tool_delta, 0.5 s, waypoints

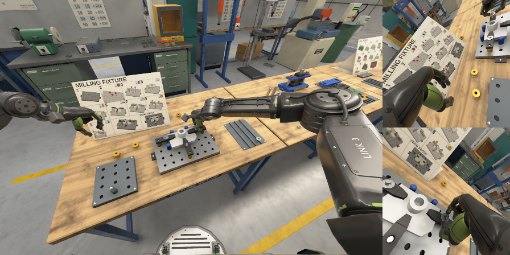R 29 491 472, 1 100 1, -36 -1 93, 10, tips 17 29 107, 18 63 108, 6 45 64, -10 42 58, -22 41 52. L -409 409 376, 0 100 -1, -40 0 -92, 29, tips 15 -25 124, 23 -69 125, 6 -69 126, -10 -40 66, -21 -39 60. Base. Head -1 46. Camera 570, 0 72 69, 100 0 0

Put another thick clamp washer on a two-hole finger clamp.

R499502504501501501490t500503498i500495498m500500500r500500500l501500500 L500500500500500499500t500500500i500499500m500500500r500500499l500500499 B500501500 E499499
